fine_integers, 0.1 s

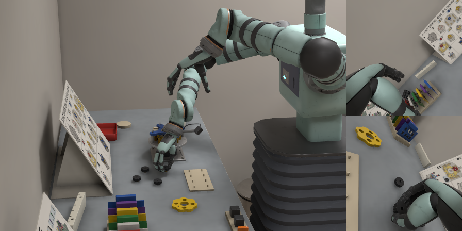R 467 -89 29, -1 0 -100, 76 65 0, 21, tips 14 23 104, 18 57 105, 3 56 105. L 436 239 405, 0 0 -100, -100 0 0, 81, tips 13 10 103, 18 -89 104, 3 -90 105. Base. Camera 643 1691 859, -11 -93 -34, -99 11 0
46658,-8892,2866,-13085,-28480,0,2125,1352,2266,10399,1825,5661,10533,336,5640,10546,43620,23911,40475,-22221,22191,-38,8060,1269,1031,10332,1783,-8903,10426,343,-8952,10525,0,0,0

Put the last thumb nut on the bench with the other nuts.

46656,-8837,1563,-13273,-28449,-30,575,1349,3319,10131,1722,4980,10312,370,5177,10398,43686,24009,40425,-22220,22189,-39,8060,1267,1031,10331,1784,-8903,10426,343,-8952,10525,3,8,-1
